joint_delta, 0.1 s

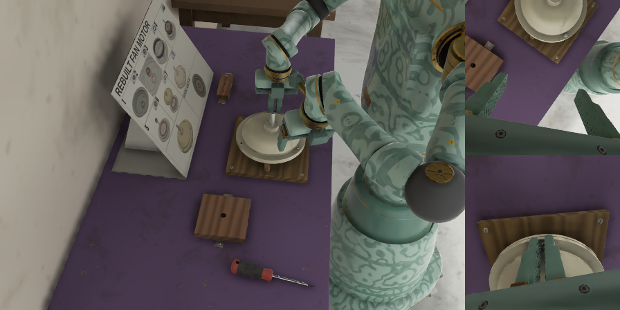R joints 41 24 -62 110 90 -130 27, 365 -88 73, 1 0 -100, -100 5 -1, 8. L joints 91 67 -95 137 107 -77 14, 337 185 226, 7 -34 -94, -98 -21 0, 90. Torso joints 382. Base. Camera 529 1022 1090, -3 -68 -73, -100 4 0

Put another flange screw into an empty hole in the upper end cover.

R497498500496494504494497 L500500500498502499499500 B500500500
